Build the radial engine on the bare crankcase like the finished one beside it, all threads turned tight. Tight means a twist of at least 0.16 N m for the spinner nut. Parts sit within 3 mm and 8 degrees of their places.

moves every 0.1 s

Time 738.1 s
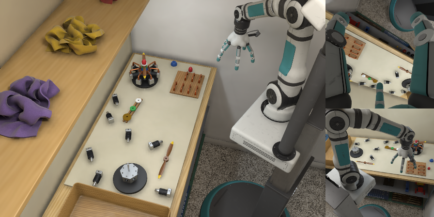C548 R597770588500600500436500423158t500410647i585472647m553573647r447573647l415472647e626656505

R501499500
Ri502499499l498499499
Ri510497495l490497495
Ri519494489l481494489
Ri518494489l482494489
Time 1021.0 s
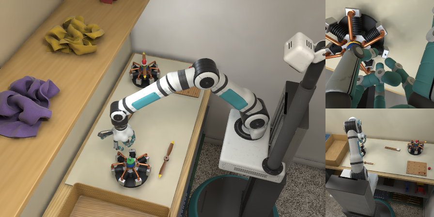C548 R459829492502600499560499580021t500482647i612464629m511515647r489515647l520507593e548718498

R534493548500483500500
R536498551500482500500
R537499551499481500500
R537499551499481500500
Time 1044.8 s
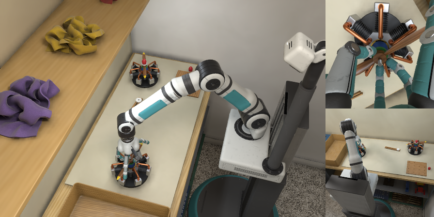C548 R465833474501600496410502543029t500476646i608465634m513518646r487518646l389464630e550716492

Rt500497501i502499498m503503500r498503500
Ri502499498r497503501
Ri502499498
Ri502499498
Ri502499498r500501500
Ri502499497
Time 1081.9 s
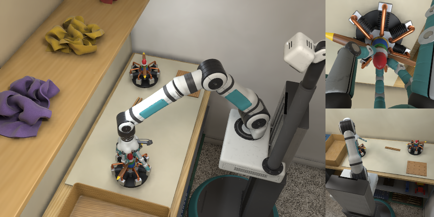C548 R465829474500600500420500441033t500475647i610464632m514520646r486519647l387463629e552715491

R501499501500448500500i502499498
R501499501500449500500i502499498
R501499501500449500500i503499497
R502499501500449500500
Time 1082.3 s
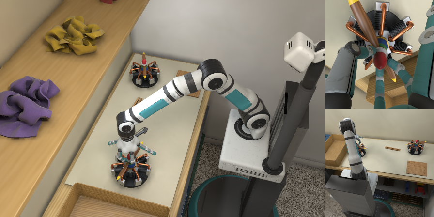C548 R465829474500600500484500401033t500475647i611464631m514520646r486519647l387463629e552715491

R502499500500448500500
R501498500500448501500
R501498501500449501500
R502499501500449500500
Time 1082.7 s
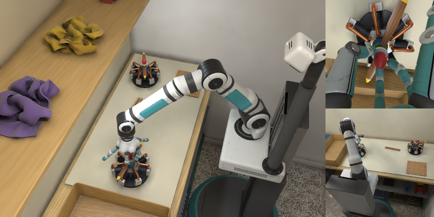C548 R465828474500600500558500418033t500475647i611464631m514520646r486519647l387463629e552715491

R502499501500448500500
R501499500500448500500
R501499501500449501500
R501499501500462501500
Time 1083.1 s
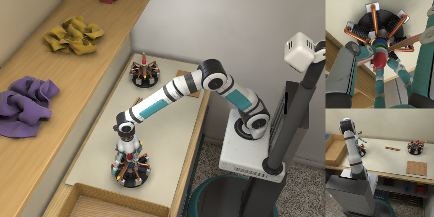C548 R465829474500600500598500482033t500475647i611464631m514520646r486519647l387463629e552715491

R501499501500483500500
hold
hold
Rt500501500i502499498
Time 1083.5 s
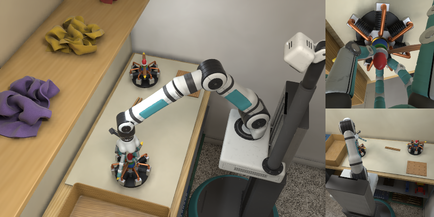C548 R465829474500600500600500498033t500475647i611464631m514520646r486519647l387463629e552715491

R502498501500502500500t500504500m498497500r503497500
R502498501500504500500t500505500m497496500r503496500
R501499500500509500500t500505500r503496500
R501499500500517500500t500504500m497496500r503496500
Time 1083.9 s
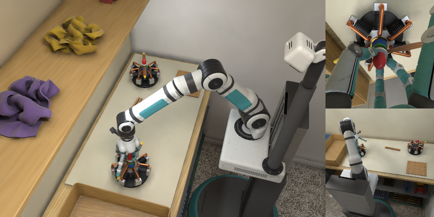C548 R465828474500600500600500490025t500479647i613463629m512517647r488517647l387463629e552715491

R501499501500532501500t500504498i499500501m499498499r502496498
R501499501500545501500t500508495i496501503m496495496r504492495l503501503
R501499501500550500500t500511493i493503506m494493494r506490493l506502505
R502499501500551500500l506502505
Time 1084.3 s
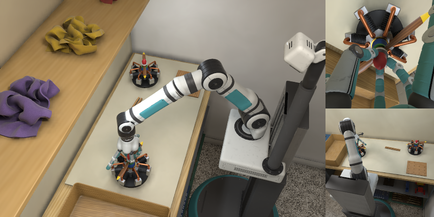C548 R465829474500600500577500436022t500482646i609464632m512515646r489516646l390464632e552715491

R502499501500552500500t500510495i494502505m493493495r507491494l506502505
R502499500500552500500i494502505l506502505
R501499501500552500500i494502504m493493496l506502505
R501499501500551500500i494502504l506502504
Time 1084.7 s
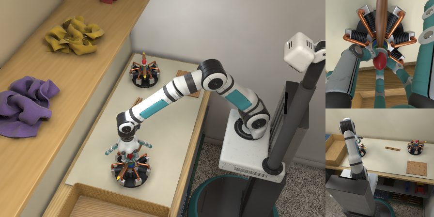C548 R465829474500600500510500400021t500482646i602467638m512515646r489516646l397466638e552715491

R501499501499551500500i494502504m492493496
R501499500499552500500i493502504m492493495l502501502
R501499500500552500500i493502504l505502503
R501499500500551500500
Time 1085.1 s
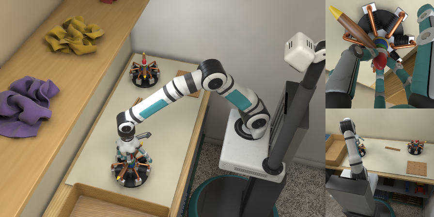C548 R465829474500600500437500422021t500482646i594469643m512515646r489516646l402468641e552715491

R501498501500551500500i495501502m492494495l503501502
R501498501500552500500l503501501
R501499501500552500500
R501498501500552501500
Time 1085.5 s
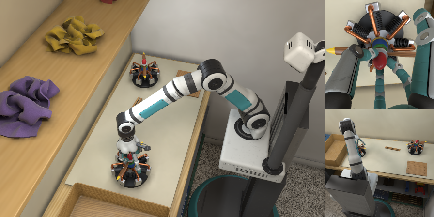C548 R465829474500600500401500488021t500482646i590470645m512515646r489515646l407470643e552715491

R501498501500552501500i499501500m491494495l503501501
R501499501500551500500l504501502
R501499501500551500500
R501498501500552500500
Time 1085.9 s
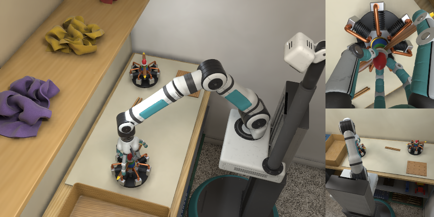C548 R465829474500600500421500561021t500482646i588471645m511515646r489515646l410471645e552715491

R501498501500552500500
R501498501500552500500
R501498501500552501500
R502498501500551501500
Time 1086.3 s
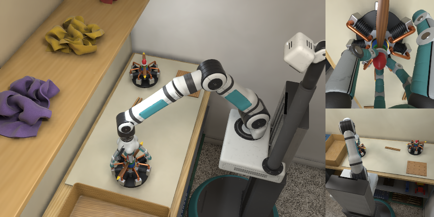C548 R465829474500600500486500599021t500482646i588471645m511515646r489515646l411471645e552715491

R502498501500551500500
R501498501500552500500
R501498501500552500500
R502498501500551500500
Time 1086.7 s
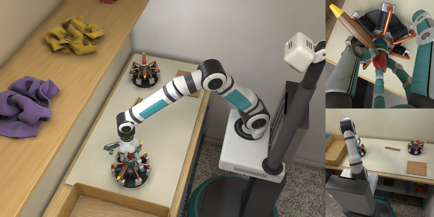C548 R465829474500600500560500580021t500482646i588471645m511515646r488515646l411471645e552715491

R502498501500551500500
R502498501500538500500m492494495r509492494
R502498501500518500500
hold
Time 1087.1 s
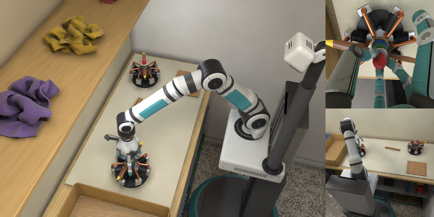C548 R465829474500600500592500538021t500482646i588471645m511515646r489515646l411471645e552715491

hold
R501498501500498500500t500507497m494496497r506494497
R501498501500496500500t500502499m498499499r502498499
R502498501500490500500t500499500m501500500r500500499
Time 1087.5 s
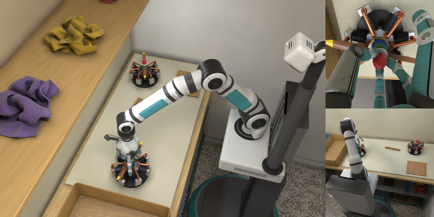C548 R465829474500600500591500541022t500481646i588471645m511516646r488516647l411471645e552715491

R502499500500482500500m501500500r500501500
R501499500500468501500t500499500m501501500
R501499501500456501500r500501500
R501499501500450500500t500498499i504499498m502503499r499503499l496499498
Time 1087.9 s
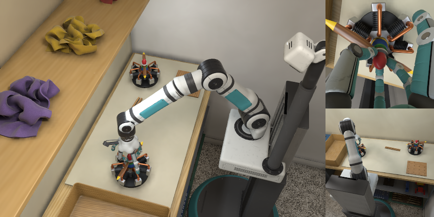C548 R465829474499600500564500576026t500479647i588471645m512517646r487517647l411471645e552715491

R502499501500448500500t500498499
R502499500500448500500m501501500r499502500
R501498500500449500500i512496494m501501501l489496493
R501499501500449500500t500499501i513496493l487496492
